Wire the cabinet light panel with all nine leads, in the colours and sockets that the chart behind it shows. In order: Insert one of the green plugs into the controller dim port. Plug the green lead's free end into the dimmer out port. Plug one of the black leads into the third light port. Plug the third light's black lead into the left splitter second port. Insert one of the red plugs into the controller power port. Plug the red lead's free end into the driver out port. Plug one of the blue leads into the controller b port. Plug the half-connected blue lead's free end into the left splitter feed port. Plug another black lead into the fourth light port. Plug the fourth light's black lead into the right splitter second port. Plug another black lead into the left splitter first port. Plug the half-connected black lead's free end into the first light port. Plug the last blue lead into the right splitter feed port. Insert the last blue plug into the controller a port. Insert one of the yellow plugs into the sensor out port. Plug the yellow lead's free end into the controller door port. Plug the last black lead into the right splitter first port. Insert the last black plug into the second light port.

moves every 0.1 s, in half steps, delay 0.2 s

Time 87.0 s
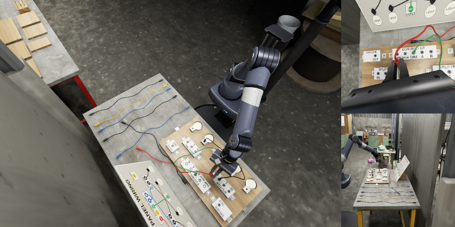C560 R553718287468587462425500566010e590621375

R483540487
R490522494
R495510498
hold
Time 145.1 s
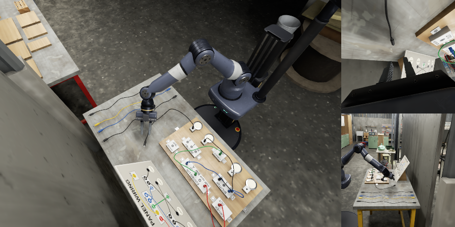C560 R467732343492566425600503492031e536638407

R498540485
R501522490
R501508497
hold
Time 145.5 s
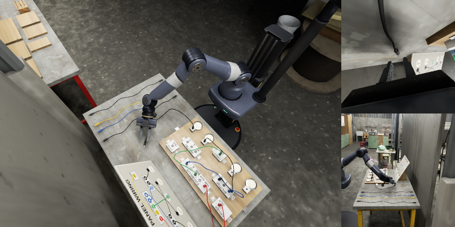C560 R465744340486558420599499483031e530648406

R503498501498500501500
hold
hold
hold
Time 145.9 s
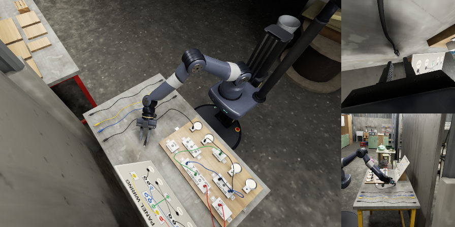C560 R465745340486557419598500483031e529649405

hold
hold
R503498501
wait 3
R503508494500498500492
R507520487501496502500
R506526490
R502520496
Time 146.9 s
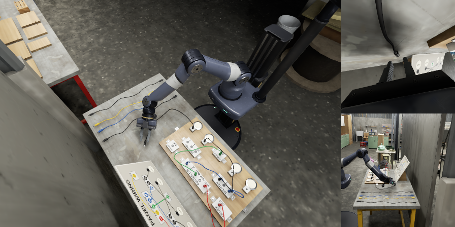C560 R466746338487557419599500484025e529650405

R501516502
R501510502
hold
hold
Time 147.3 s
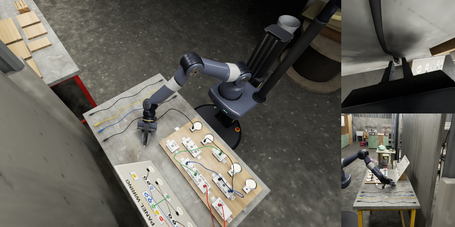C560 R466751338487558419599501485023e527653404

R502500499500500500477
hold
R500500500500500500500
hold
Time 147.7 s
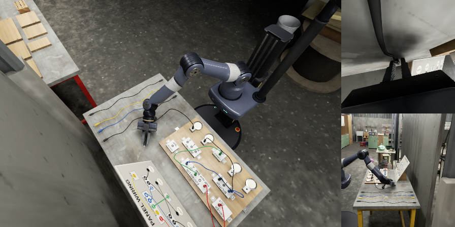C560 R466751338487558419599500485013e527654404

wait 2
R503476501
R505448502502496503500
R514422501510486513500
R523410503517478522500
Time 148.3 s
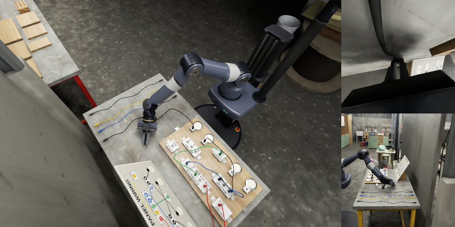C560 R466750337487558419599500485011e528653404

R530402504524470530500
R534402504527462535500
R543412503529460539500
R550428504529462539500
